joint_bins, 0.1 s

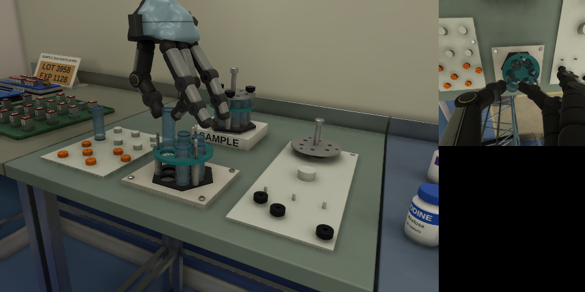R joints -3 80 -34 122 119 34 -19, 420 -255 135, -3 -7 -100, -33 -94 7, 19, tips 0 -21 175, 30 97 176, 0 21 177, -30 102 174. Torso joints 955. Camera -119 -462 295, 91 18 -37, 21 -98 4

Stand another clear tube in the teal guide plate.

128 132 129 125 130 128 128 7 128 128 128 128 128 128 128 128 128 128 128 128 128
